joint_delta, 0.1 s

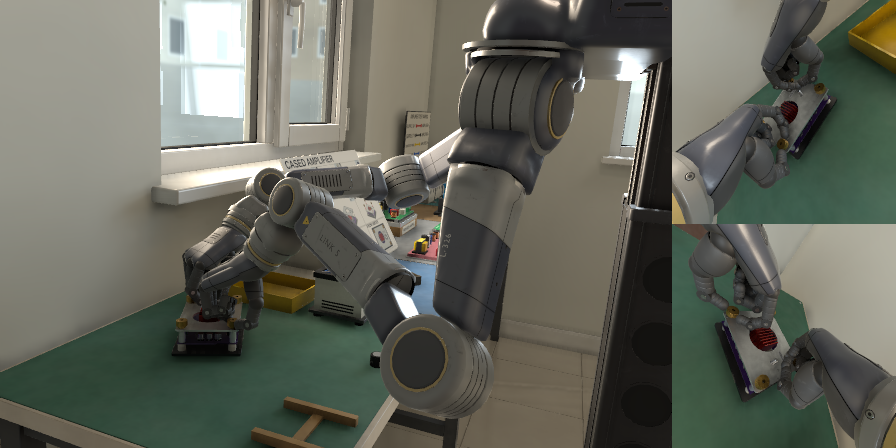R joints 2 59 -71 55 75 -47 -30, 553 128 37, 3 11 -99, 35 93 11, 0, tips 16 42 103, 20 51 105, 7 45 63, -10 43 56, -22 42 51. L joints 71 29 -90 112 12 -78 32, 457 197 42, 0 0 -100, -100 -5 0, 4, tips 10 -33 106, 26 -60 107, 7 -44 71, -10 -41 63, -21 -40 57. Torso joints 538. Base. Camera 6 882 386, 38 -90 -21, -92 -40 5

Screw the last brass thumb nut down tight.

R495493496483498503490500t502504500i501494499m500499500r500500500l500500501 L495502505497502499500503t508502499i492498500m500500500r500500499l500500500 T499 B500500500
